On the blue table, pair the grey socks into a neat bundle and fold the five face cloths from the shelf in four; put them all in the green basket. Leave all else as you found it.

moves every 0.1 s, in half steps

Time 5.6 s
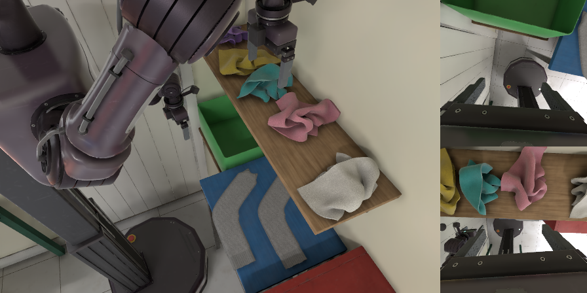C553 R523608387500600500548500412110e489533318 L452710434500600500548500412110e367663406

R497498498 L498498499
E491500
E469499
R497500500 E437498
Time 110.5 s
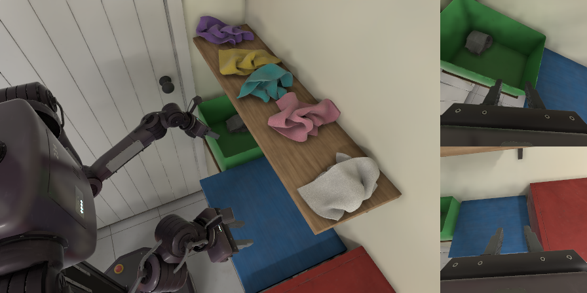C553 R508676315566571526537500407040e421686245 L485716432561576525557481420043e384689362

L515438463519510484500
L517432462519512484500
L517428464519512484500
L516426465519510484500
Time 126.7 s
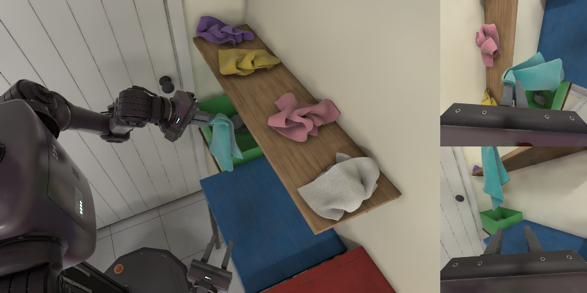C553 R493702321533505594594500467040e442649203 L490641380576557530447582479003e404676408

hold
hold
hold
hold
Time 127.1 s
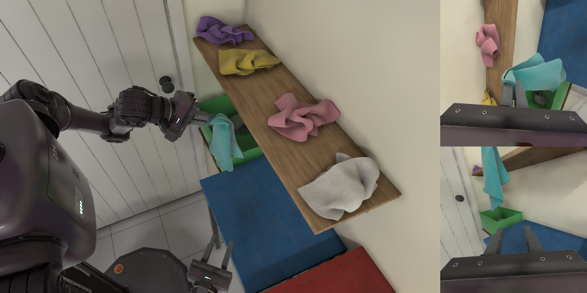C553 R493702321533505594594500467040e442649203 L490641380576557530447582479003e404676408

hold
hold
hold
hold
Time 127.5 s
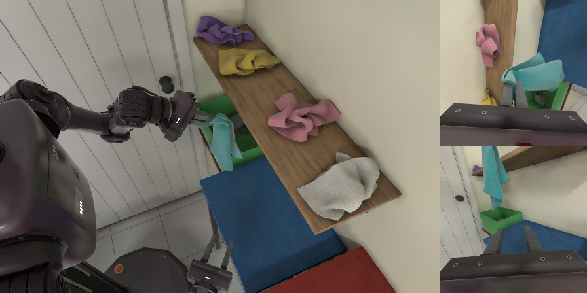C553 R493702321533505594594500467040e442649203 L490641380576557530447582479003e404676408

hold
hold
hold
hold
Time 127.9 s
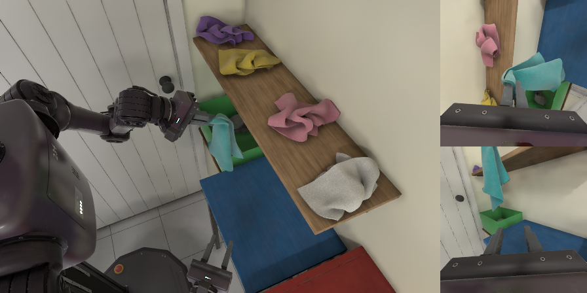C553 R493702321533505594594500467040e442649203 L490641380576557530447582479003e404676408

hold
hold
hold
hold
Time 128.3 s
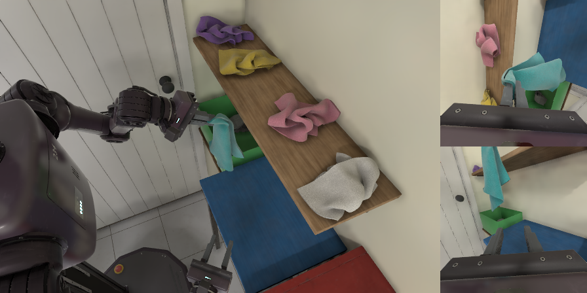C553 R493702321533505594594500467040e442649203 L490641380576557530447582479003e404676408

hold
hold
hold
hold
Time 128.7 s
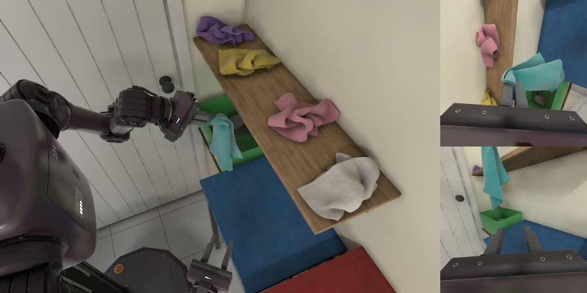C553 R493702321533505594594500467040e442649203 L490641380576557530447582479003e404676408

hold
hold
hold
hold
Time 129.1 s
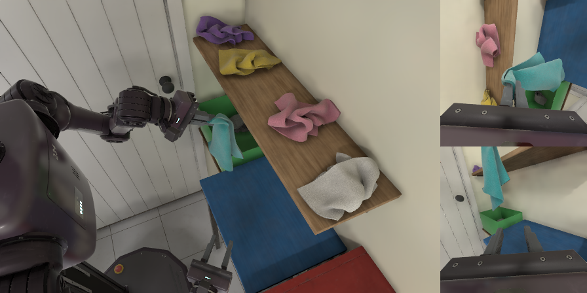C553 R493702321533505594594500467040e442649203 L490641380576557530447582479003e404676408

hold
hold
hold
hold
hold
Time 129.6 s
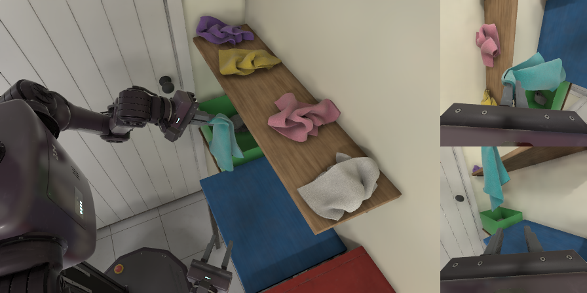C553 R493702321533505594594500467040e442649203 L490641380576557530447582479003e404676408

B500496500
B500486500
B500477500
L502498490502500501500 B500477500
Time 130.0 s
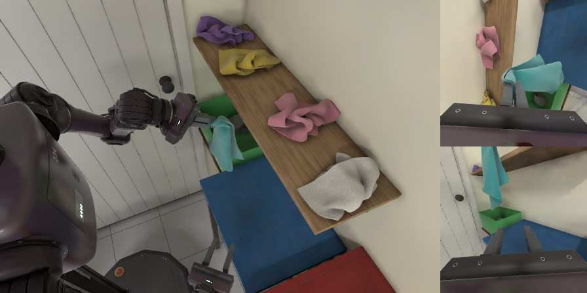C553 R494702318533505594594500467040e444649199 L491641377577557530447582478003e406676403

B500486500
L497498501
hold
hold
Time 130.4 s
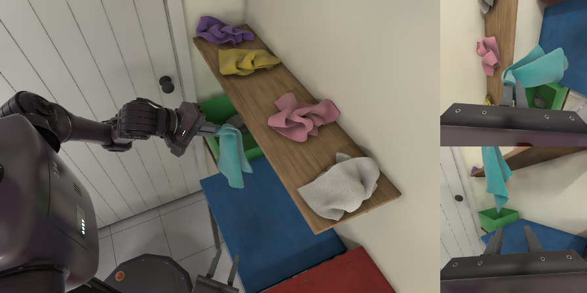C553 R496702313533505594594500467040e445649195 L494641372576557530447582479003e407676399

hold
hold
hold
hold
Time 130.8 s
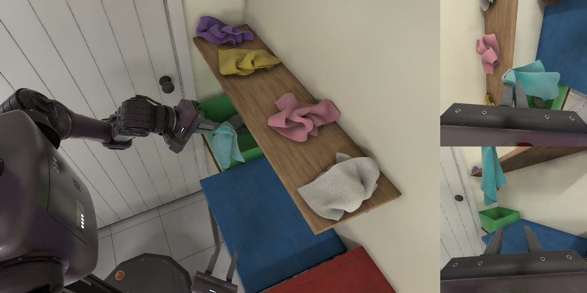C553 R496702313533505594594500467040e445649195 L493641372576557530447582479003e408676400

hold
hold
R497498503
hold
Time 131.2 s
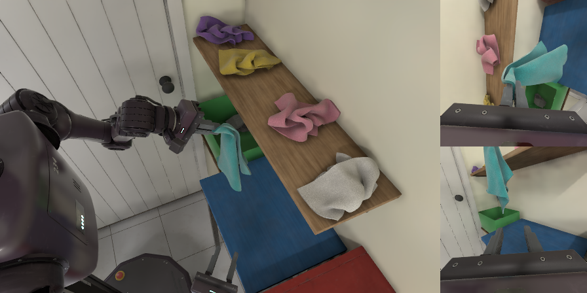C553 R496702314533505594594500467040e445649195 L493641372576557530447582479003e407676400

hold
hold
hold
hold
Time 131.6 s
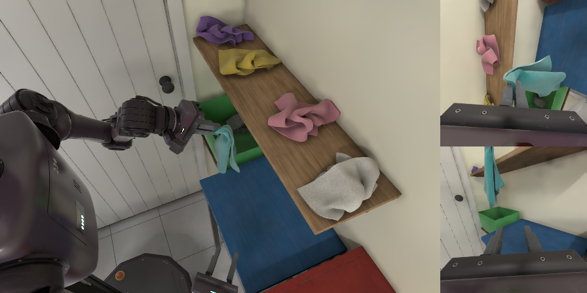C553 R496702313533505594594500467040e445649195 L493641372576557530447582479003e408676400

hold
R497496503500498500516 L502504505501502496500
R499492504500496500500 L510512508503504493500
R498488506500492500500 L516518515503508488500
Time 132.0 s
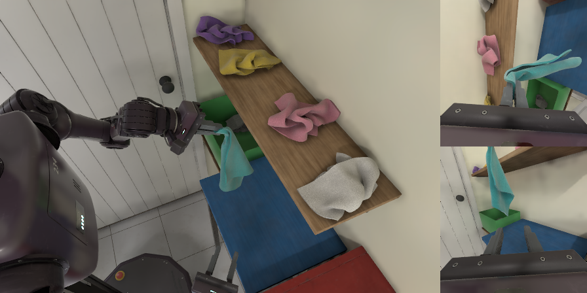C553 R496702314532505595595500468045e445648195 L495642373578555530449584480003e405675402

R497486507500490500500 L519524518504510484500
R499486508498488499500 L519524516507510483500
R499486508498488499500 L517520516507510481500
R499486508500490500500 L513516510506510481500
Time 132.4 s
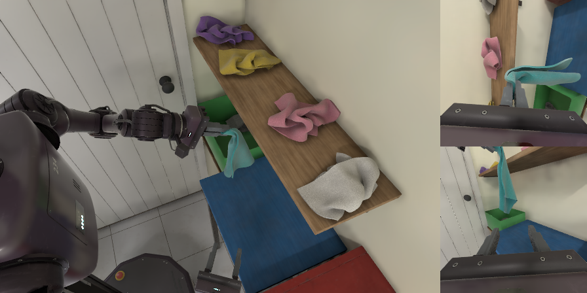C553 R496699315524506597597500476056e448646195 L499648376586544526458590487003e393671412

R499488508500490500500 L510512508505512483500
R499490508500490500500 L505506504503514488500
R501490507501490498500 L499502497500516494500
R502490505501492498500 L498500495501518496500
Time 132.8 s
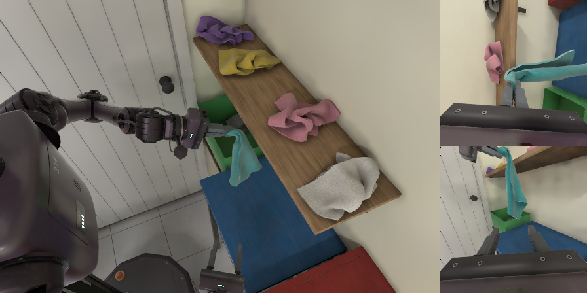C553 R497697317517505598599500483056e450646196 L501650377592535518466594493003e385665419

R501490507500492500500 L497500497501520498500
R501490507500492500500 L496500499500520500500
R501490507500492500500 L496502499500520500500
R503490510500492500500 L496502499502520501500
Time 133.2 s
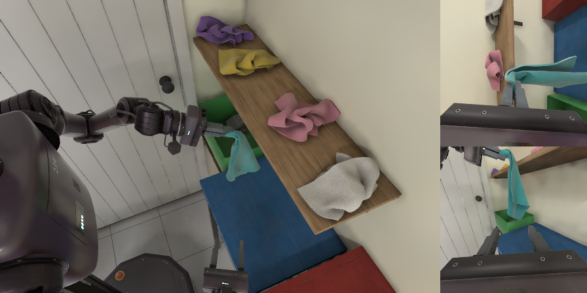C553 R498695318511505599599500489056e452646197 L501650376594534504466594498003e381675407

R503492510500492500500 L496502499502520501500
R501492507500492500500 L495500496499520502500
R501492507500492500500 L495500496499520502500
R503490510500492500500 L493500495502520501500
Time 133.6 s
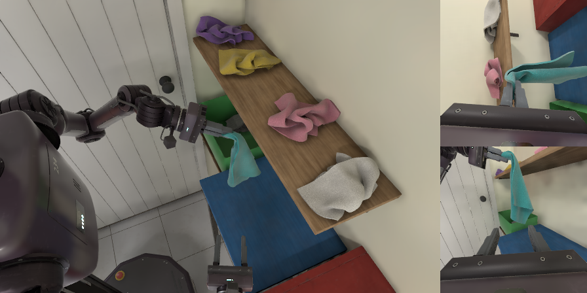C553 R499693320505505600600500495056e454647198 L501650376593535490465594504003e381674409

R503492510500492500500 L493500495502520501500
R503492508498494499500 L493498497500520500500
R503492508498494499500 L493500495500520500500
R503492508500492500500 L493500495500520500500
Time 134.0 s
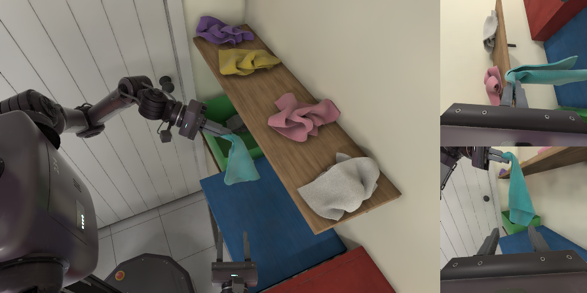C553 R500692322499506600600500501056e456648199 L500651375590536476465593510003e381672412

R503492508500492500500 L491498494500520500500
R505494509500492500500 L491498494500520500500
R505494509500492500500 L491500494502522501500
R505494509501492498500 L490500494502522501500
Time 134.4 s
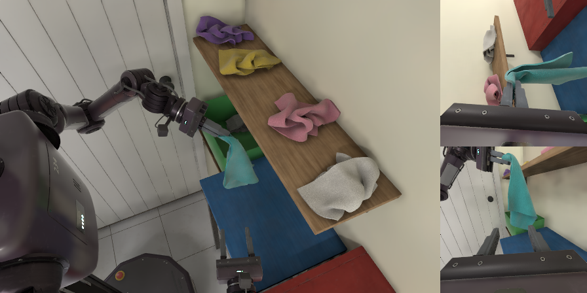C553 R502691324493505600600500507056e459649202 L499651373585536462467593515003e381669415

R505494509500492500500 L487498495500520500500
R505494509500492500500 L488498493500520500500
R505496509500492500500 L488498493500520500500e513494505
R505496509500494500500 L488500493502518501500
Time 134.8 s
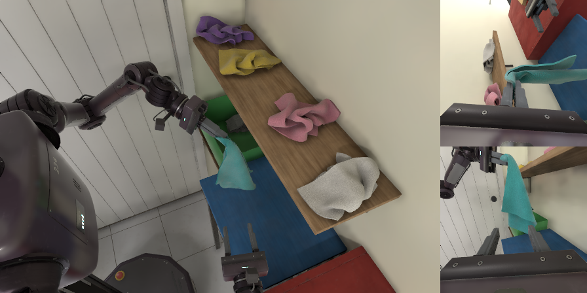C553 R503690326487505599599500513056e462651205 L496651372578537450469593520003e382667417

R506496507500494500500 L488500493500516500500
R502498505 L490498494500514500500
R501498503500496500500 L491498496500508500500
L492498499500504500500
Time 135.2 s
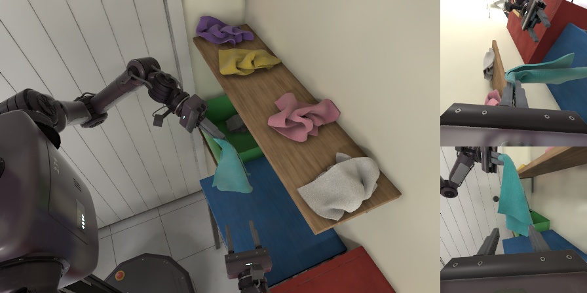C553 R505690327483505598599500517056e464652207 L495651371573537443471593523003e383666418

L496498500
hold
hold
hold
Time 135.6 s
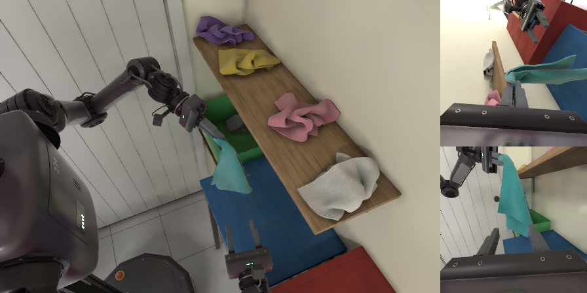C553 R505690327483505598599500517056e464652207 L495651371573537442471593523003e383666418

hold
L499498497
hold
hold
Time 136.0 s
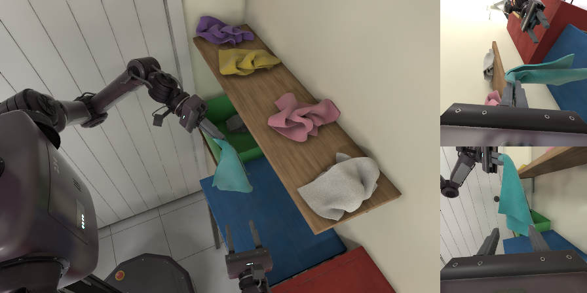C553 R505690327483505598599500517056e464652207 L495651371573537442471593523003e383666418

L496500499
hold
hold
hold
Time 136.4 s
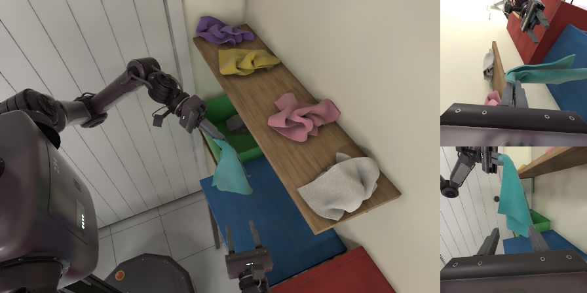C553 R505690327483505598599500517056e464652207 L495651371573537442471593523003e383666418

L498498499
hold
hold
hold
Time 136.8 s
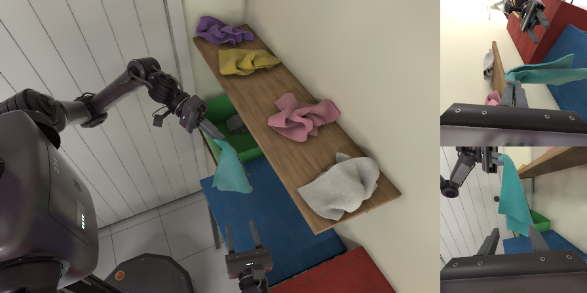C553 R505690327483505598599500517056e464652207 L495651371573537442471593523003e383666418

hold
hold
hold
hold
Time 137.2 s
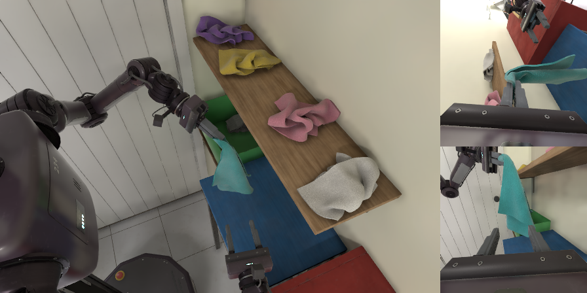C553 R505690327483505598599500517056e464652207 L495651371573537442471593523003e383666418

hold
hold
hold
hold
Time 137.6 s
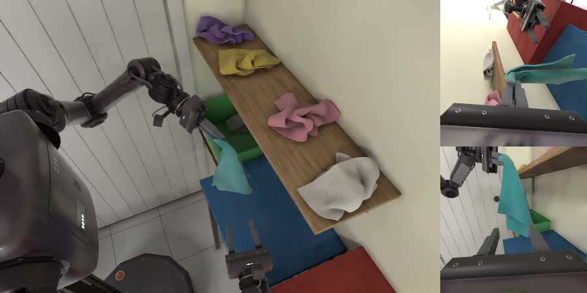C553 R505690327483505598599500517056e464652207 L495651371573537442471593523003e383666418

hold
hold
hold
hold
hold
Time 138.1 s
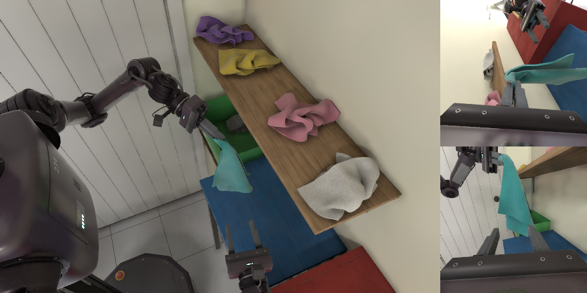C553 R505690327483505598599500517056e464652207 L495651371573537442471593523003e383666418

hold
hold
hold
hold
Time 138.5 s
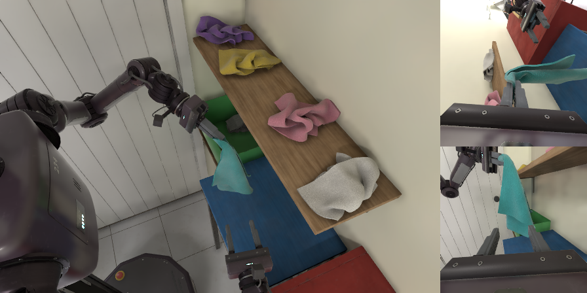C553 R505690327483505598599500517056e464652207 L495651371573537442471593523003e383666418

hold
hold
hold
hold
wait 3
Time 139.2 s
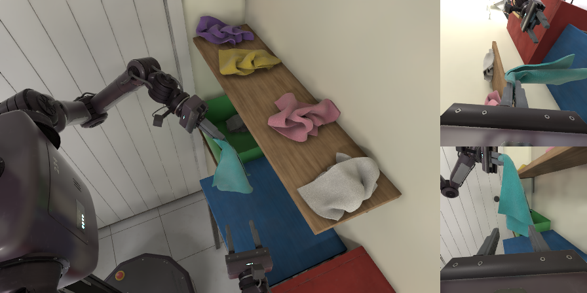C553 R505690327483505598599500517056e464652207 L495651371573537442471593523003e383666418

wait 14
R496500500501502498484
R491500501499506497500
R486498503498512499500
R479498504499518502500
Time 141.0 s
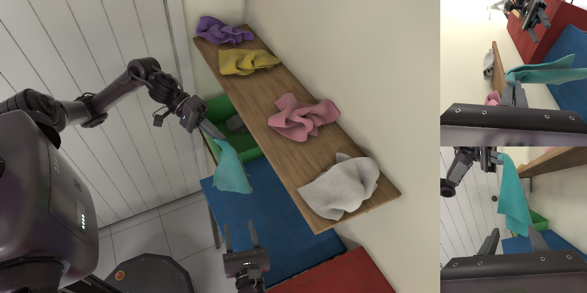C553 R503690328488506599599500512049e462651205 L495651371573537442471593523003e383666418

R474498507500524500500
R470496510498526499500
R472496510498526499500
R474498511500526500500
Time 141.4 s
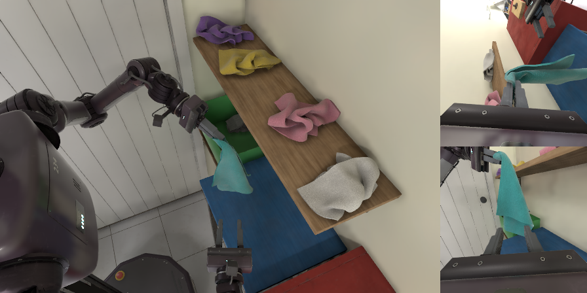C553 R498689330506507600600500494040e455651201 L495651371573537442471593523003e383666418

R475498514500526500500
R474498516498526499500
R474498516498526499500
R474498516500526500500
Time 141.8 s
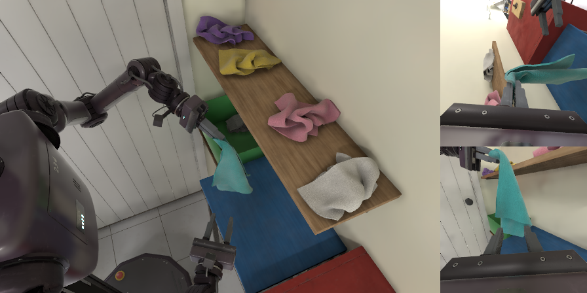C553 R493689333526508596597499474040e449654200 L495651371573537442471593523003e383666418

R475496518500526500500
R477496519498526499500
R477498521498526499500
R476498523500526500500
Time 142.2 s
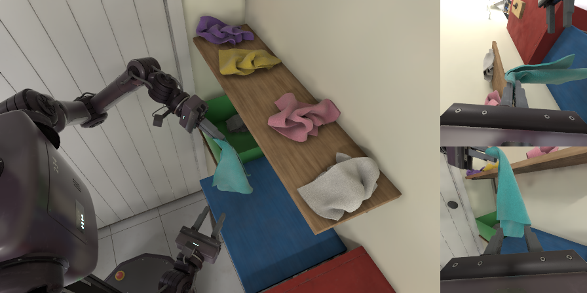C553 R488689337544509589590499456040e441663204 L495651371573537442471593523003e383666418

R475498524502526501500
R474496526500526500500
R476498527500526500500
R478498528500526500500
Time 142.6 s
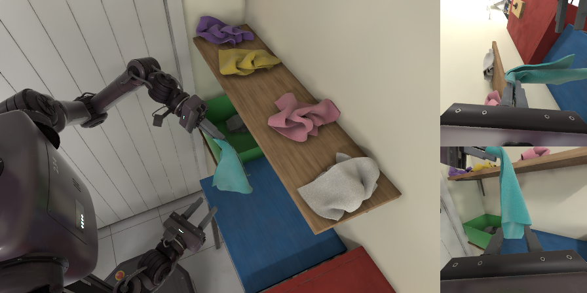C553 R483689343561509579579500439040e428675214 L495651371573537442471593523003e383666418

R480498529500526500500e446546571
R482498529500526500500
R489496528501526498500
R498496527500524500500
